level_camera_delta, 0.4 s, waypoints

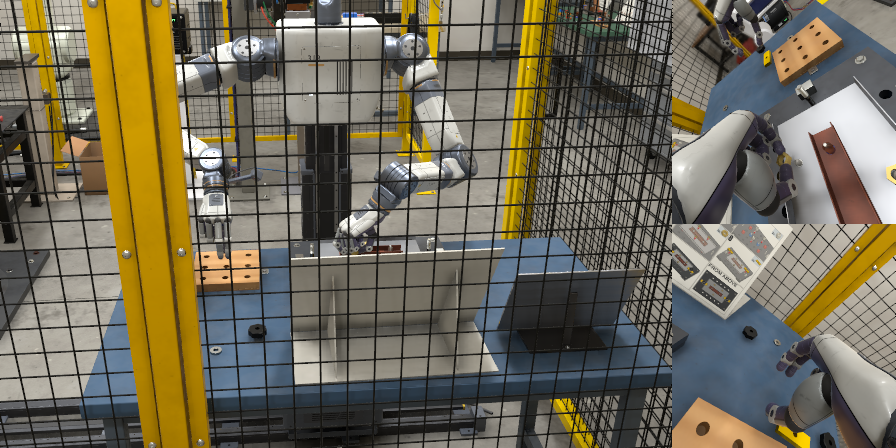R -267 789 1568, 4 97 -26, 11 -26 -96, 43, tips 15 18 124, 24 75 125, 6 76 126, -10 40 66, -21 39 60. L 45 827 1615, 1 100 0, 97 -1 23, 5, tips 18 -32 106, 18 -60 108, 6 -44 64, -10 -42 57, -22 -42 52. Base. Camera 910, 0 42 91, 100 0 0

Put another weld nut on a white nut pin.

R500500499500500500501t500500500i500500500r500501499l499500500 L497515503500501501495t500498499i500504498m500500500r500500500l500500500 B500500500
